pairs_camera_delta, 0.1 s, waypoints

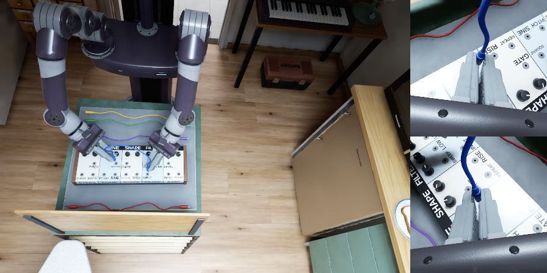R -329 70 1037, 58 63 51, -45 78 -44, 9. L -193 104 1040, -54 79 29, -79 -59 16, 9. Base. Camera 1111, 14 -43 -89

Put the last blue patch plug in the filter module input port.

R: position x=-1 y=+0 z=+1 grip=-9 | L: position x=+0 y=+0 z=+1 rotation rx=+0.0 ry=+0.2 rz=-0.5 grip=-9 | base forward=+0 left=+0 turn_left=+0.0
